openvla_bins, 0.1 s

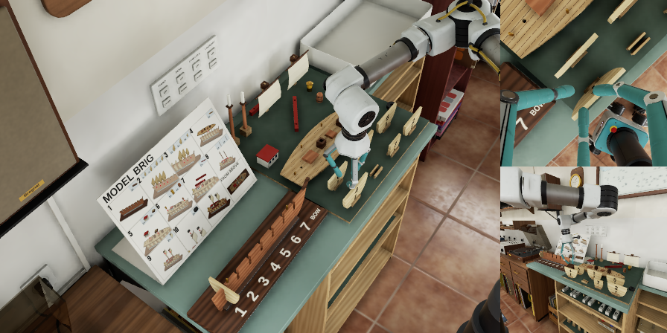R 263 26 1497, 7 54 84, 92 29 -27, 29, tips 0 -21 199, 18 11 199, -18 10 200. Base. Camera 2112, -6 -64 -76

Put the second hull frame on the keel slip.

141 117 137 127 132 132 43 128 128 128 128 128 128 128 128 128 128 128 128
